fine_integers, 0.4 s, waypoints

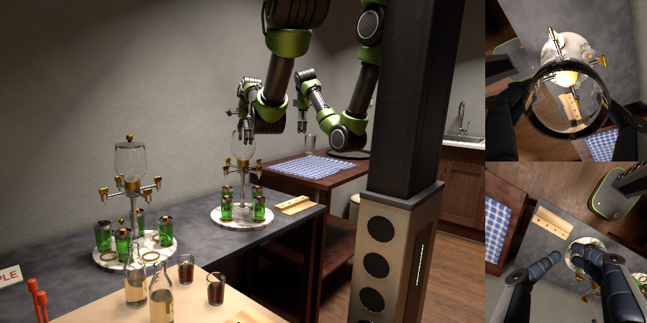R 475 -398 406, 0 0 -100, -58 82 0, 15, tips 0 -16 145, 12 16 147, -12 15 147. L 608 -163 368, -1 1 -100, 89 -45 -1, 90, tips 0 55 145, 12 -53 147, -12 -52 147. Base. Camera -383 845 608, 68 -69 -23, -71 -71 2
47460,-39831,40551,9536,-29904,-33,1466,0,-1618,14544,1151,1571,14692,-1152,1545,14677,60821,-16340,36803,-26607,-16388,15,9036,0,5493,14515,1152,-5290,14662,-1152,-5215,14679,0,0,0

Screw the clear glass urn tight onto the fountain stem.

47444,-39836,40560,9533,-29900,-29,1440,0,-1599,14538,1151,1512,14701,-1151,1556,14673,60816,-16335,36805,-26408,-16901,70,7816,0,5603,14513,1152,-5408,14660,-1151,-5335,14676,-4,5,2
